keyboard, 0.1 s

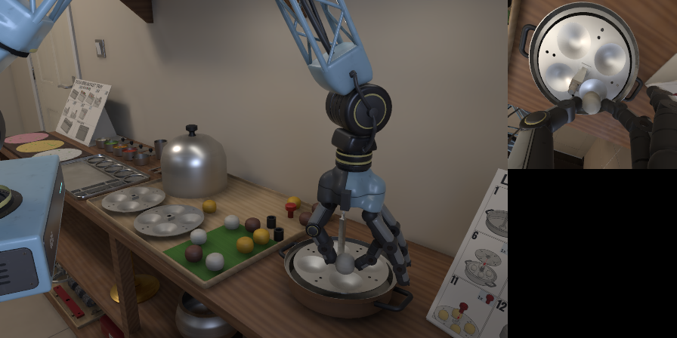R 166 399 635, 0 100 -1, 93 0 -38, 31, tips 0 -29 176, 30 100 173, 0 25 177, -30 100 174. Camera 1328, 0 34 94, 100 1 0

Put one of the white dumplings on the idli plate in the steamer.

> d1 f6 x14
